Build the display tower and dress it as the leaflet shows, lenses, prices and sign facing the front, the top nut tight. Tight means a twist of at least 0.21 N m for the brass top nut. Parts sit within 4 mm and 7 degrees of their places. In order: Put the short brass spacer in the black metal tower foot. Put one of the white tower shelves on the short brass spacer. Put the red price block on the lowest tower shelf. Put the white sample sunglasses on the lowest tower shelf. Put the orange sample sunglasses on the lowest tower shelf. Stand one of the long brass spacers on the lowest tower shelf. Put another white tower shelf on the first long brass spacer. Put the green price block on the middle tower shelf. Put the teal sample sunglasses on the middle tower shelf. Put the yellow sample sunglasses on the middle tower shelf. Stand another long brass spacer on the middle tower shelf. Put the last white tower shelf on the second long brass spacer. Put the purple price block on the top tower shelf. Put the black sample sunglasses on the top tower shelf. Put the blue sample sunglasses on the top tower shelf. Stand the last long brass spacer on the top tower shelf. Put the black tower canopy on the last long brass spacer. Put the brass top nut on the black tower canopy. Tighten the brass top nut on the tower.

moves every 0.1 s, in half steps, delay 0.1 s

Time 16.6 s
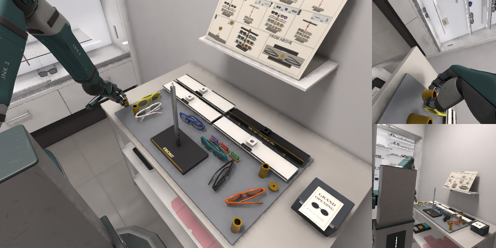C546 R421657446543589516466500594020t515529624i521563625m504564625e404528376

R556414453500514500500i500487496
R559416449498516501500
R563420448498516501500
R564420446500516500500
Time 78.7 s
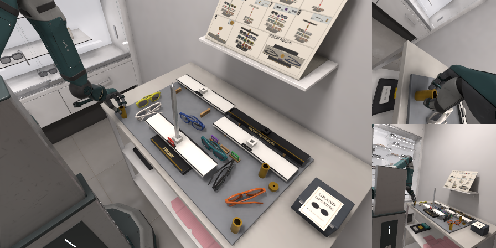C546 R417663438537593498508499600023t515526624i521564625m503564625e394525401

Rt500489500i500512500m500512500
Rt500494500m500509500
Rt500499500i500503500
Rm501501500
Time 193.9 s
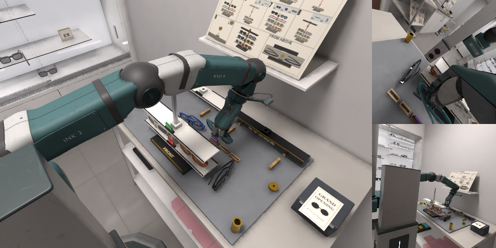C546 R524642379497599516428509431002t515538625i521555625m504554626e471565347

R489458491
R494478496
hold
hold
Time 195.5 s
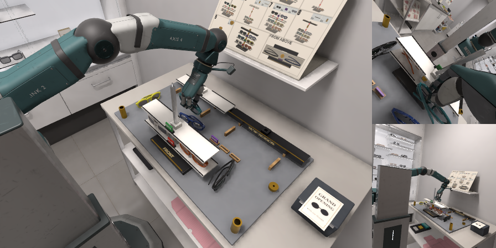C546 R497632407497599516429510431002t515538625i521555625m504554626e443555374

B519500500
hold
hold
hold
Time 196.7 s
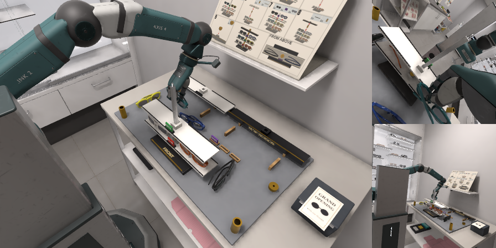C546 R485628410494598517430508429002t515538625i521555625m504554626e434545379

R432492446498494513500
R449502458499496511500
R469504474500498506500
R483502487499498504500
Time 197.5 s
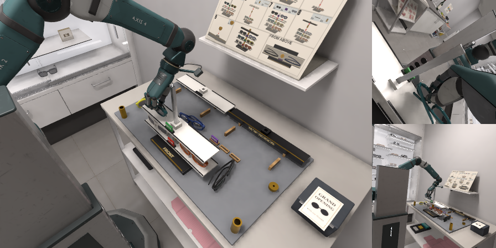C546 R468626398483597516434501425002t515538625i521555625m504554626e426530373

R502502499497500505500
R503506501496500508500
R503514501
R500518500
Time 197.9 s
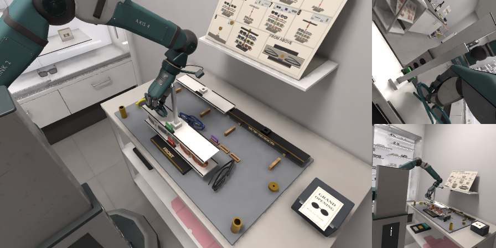C546 R468627398480597514434498425002t515538625i521555625m504554626e428532374

R497518499
R500514500
R501510502
R500508500
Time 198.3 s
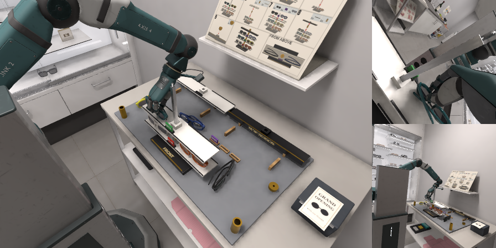C546 R468631398480597514434498425002t515538625i521555625m504554626e429534374

hold
hold
hold
hold
hold
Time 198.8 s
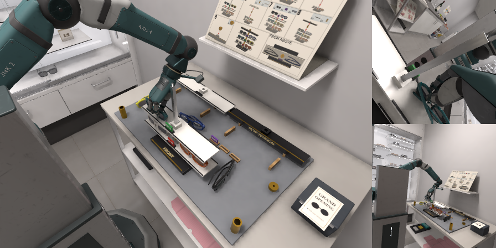C546 R468632398480597514434498425002t515538625i521555625m504554626e429535375

R499500498
R497500499
hold
hold
hold
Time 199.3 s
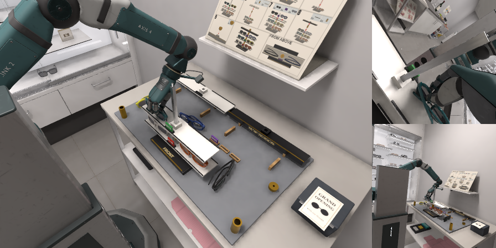C546 R468632398480597514434498425002t515538625i521555625m504554626e429534375

Rt499504499i500498499m500498499
Rt501500500i500499500m500499500
Rt500498500i500502500m500502500
Rt500496500i500504500m500504500
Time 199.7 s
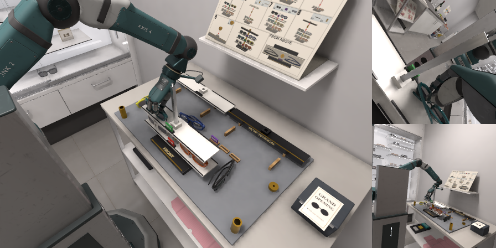C546 R468632398480597514434498425004t515536625i521556625m504554626e429534375

Rt500495500i500506500m500508500
Rt500496499i500504500m500506499
Rt500499499m500503499
hold
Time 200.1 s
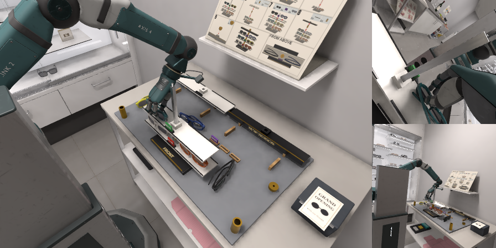C546 R468632398480597514434498425014t515532625i521561625m504561626e429534374

R499494498
R497484499
R497474499
R497464499
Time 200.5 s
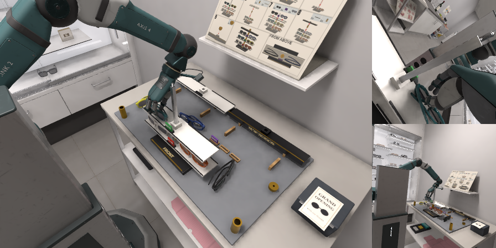C546 R468629397480597515434498425013t515532624i521561625m504561625e429533374

R496462508504494501500t500496500i500505500m500504500
R496462527510484499500
R491474549516474499500
R489492569522464497500i500501500
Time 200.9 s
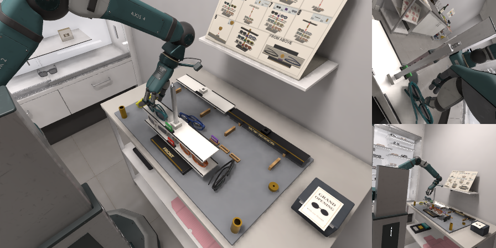C546 R467621401480596518440502420020t515529624i521565625m504564625e425530374

R487510584528454497500
R486522595531448498500
R485532597531446498500
R484540595532446496500
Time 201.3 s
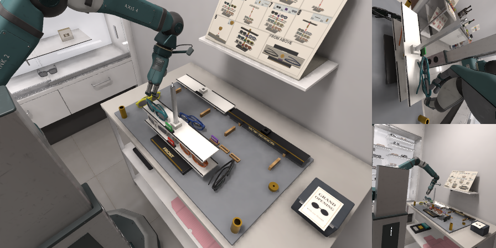C546 R464624421473592529471521407021t515529624i521565625m504565625e421530380

R484550593532444496500
R481558592532442494500
R479566591532442494500
R479570591531440492500
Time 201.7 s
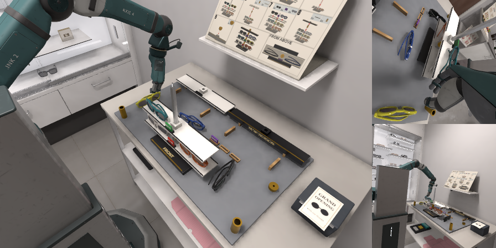C546 R459635442461585535512543410021t515529624i521565625m504565625e418536389

R478570587529442493500
R480566580527446491500
R485554564520458491500
R491536543515472493500
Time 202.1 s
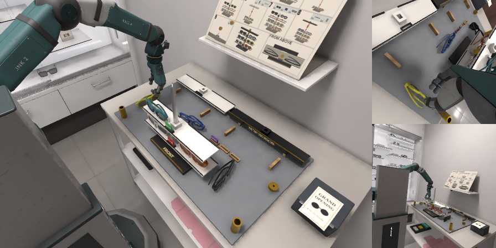C546 R454649460450580533548557433021t515529624i521565625m504565625e416545398

R495522525509484495500
R497510511
R501504502502498499500
R502500499
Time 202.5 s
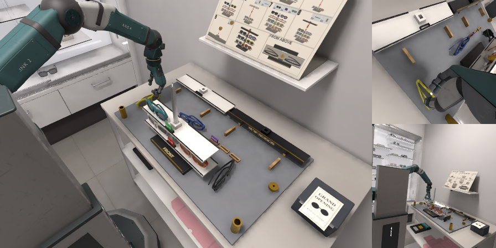C546 R452653465449580531556559442021t515529624i521565625m504565625e415549401

hold
R500500500
hold
R502506499
R503516497500502500500
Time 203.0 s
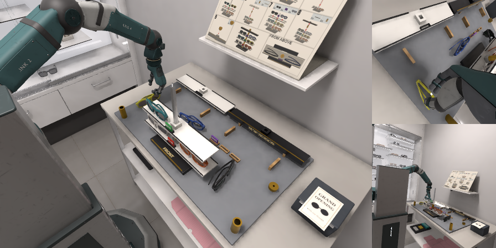C546 R453653465449580532556559442021t515529624i521565625m504565625e416549401

R503528497
R501538497500502500500
R500540500
R500536500
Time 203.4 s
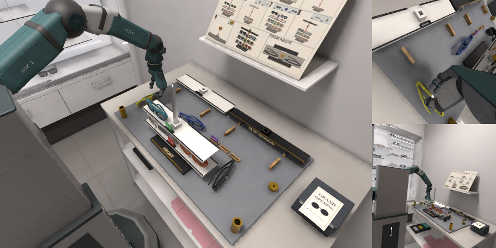C546 R453659465449580532555559441021t515529624i521565625m504565625e417552402

R500528500
R500520500
R501512497t500504500i500496500m500495500
R506506492500502500500
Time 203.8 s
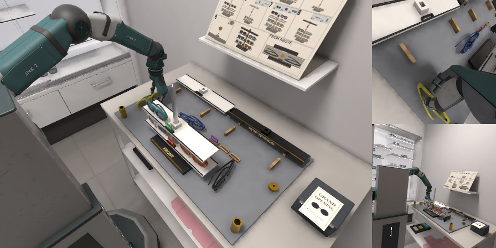C546 R453665465449580532555559441021t515529624i521565625m504565625e418556403

R509504489t500504500i500495500m500495500
R509504489500504500500t500504500i500495500m500495500
R509504489i500495500m500495500
R508504487500502500500t500503500i500495500m500495500
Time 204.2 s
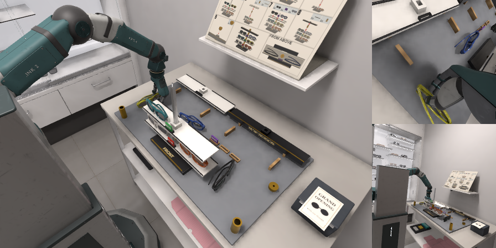C546 R455667463450580533554559440011t515533624i521560625m504559625e419556402

R507502489500502500500t500504500i500495500m500495500
Rt500499500i500495500m500497500
R500500500t500501500m500499499
Rt500505499i499498499m500498499
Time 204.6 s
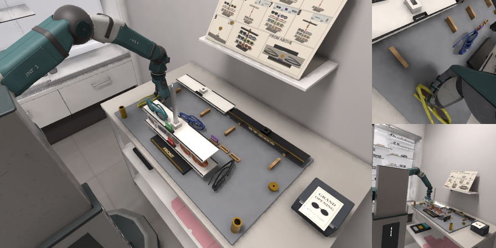C546 R456667461450580534553559439005t515535625i522555626m504555626e420556402

R500500500t501510497i499497498m500498498
hold
Rt501509497i500495498m500496498
R500490500i500494498
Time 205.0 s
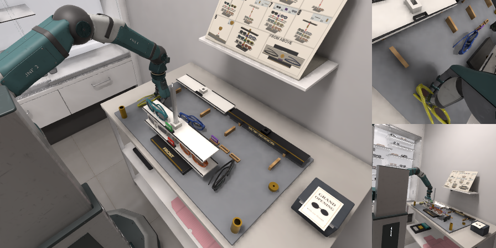C546 R456667461450580534553559439003t515537624i521555625m504555625e420556402

R500474500t500507498
R501456496500502500500m501496499
R499446490498506501500
R498434473496512501500
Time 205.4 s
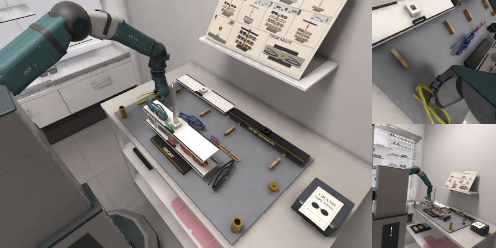C546 R456662461451580534553559439003t515536624i521554625m504554625e419552400

R498420454492520502500
R498412435489530506500
R501412424485538505500
R501418418483542506500
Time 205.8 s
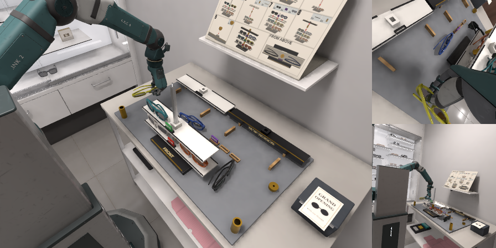C546 R456646452455581538542557429003t515536624i521554625m504554626e416538393

R502422413481546506500
R505428410480548504500
R508434407480552504500
R508442407478554503500
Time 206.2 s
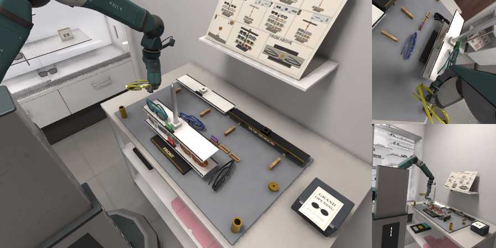C546 R457629433466584541513548413003t515536624i521554625m504554626e413525382

R506450408478554503500
R504462408480554502500
R502474407479554500500
R499486412479552500500
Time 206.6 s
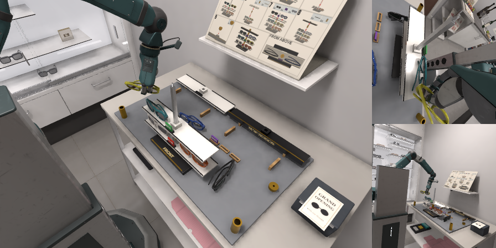C546 R459618412481590540476535409003t515536624i521554625m504554626e411516371

R498496423480548502500
R497502440484538501500
R497504459488526502500
R497502478492514502500
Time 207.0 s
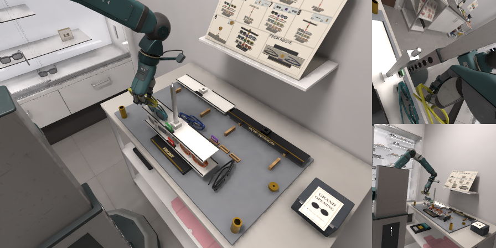C546 R460617395493595532446523419003t515536624i521554625m504554626e411513364

R498500492496506501500
hold
hold
hold
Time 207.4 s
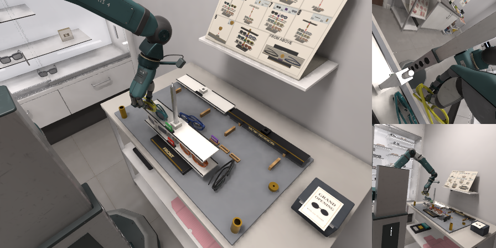C546 R459617392495596529440520422003t515536624i521554625m504554626e411513363

B496500500
B486500500
B471500500
B457500500
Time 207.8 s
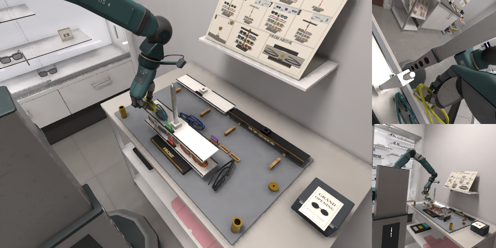C546 R460617391495596529440520422003t515536624i521554625m504554626e413513361

B448500500
B443500500
B443500500
B448500500
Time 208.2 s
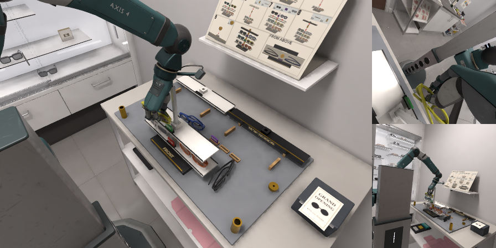C546 R475617374495596529440520422003t515536624i521554625m504554626e427513345

R500500500 B457500500
B469500500
B484500500
hold
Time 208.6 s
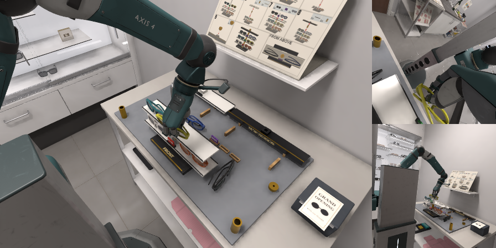C546 R487617359494595529440520422003t515536624i521554625m504554626e439513331

hold
hold
hold
hold
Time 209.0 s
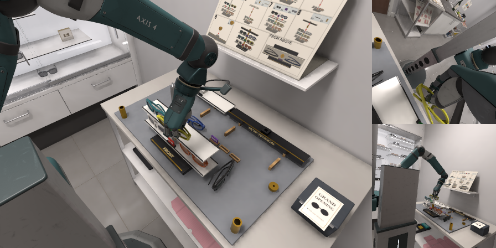C546 R488617359495596529440520422003t515536624i521554625m504554626e440513330

hold
hold
hold
R515508500496504506500
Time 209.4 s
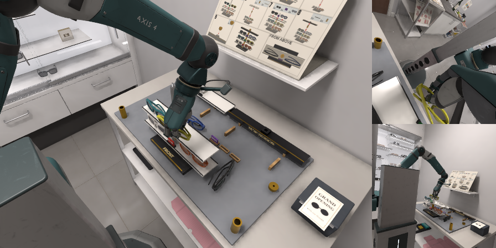C546 R488617359495596529440520422003t515536624i521554625m504554626e440513330

R531516498490510514500
R551528501483514520500
R560536504480514523500t501508498m500496498
R548534506483512520500
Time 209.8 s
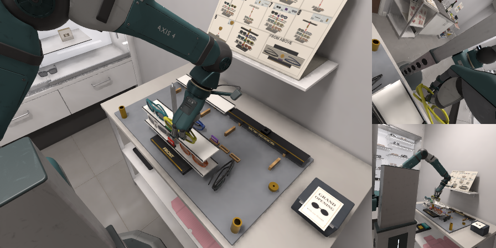C546 R494620358488597522434509425003t515536624i521554625m504554626e449521333

R528526503488508514500
R513514502494504506500
hold
R503500501500500500500
